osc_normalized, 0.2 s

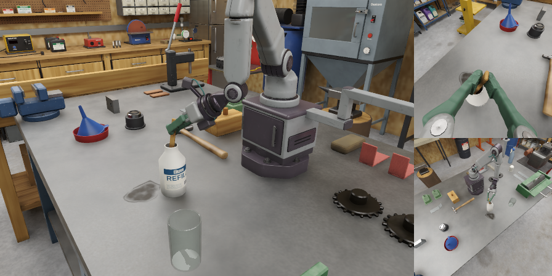R 359 -57 195, 41 -71 -57, -91 -35 -22, 4. Camera 754 644 519, -54 -74 -40, -81 59 0

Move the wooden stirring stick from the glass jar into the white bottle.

[0.003, 0.002, -0.021, 0.000, 0.000, 0.000, 1.00]
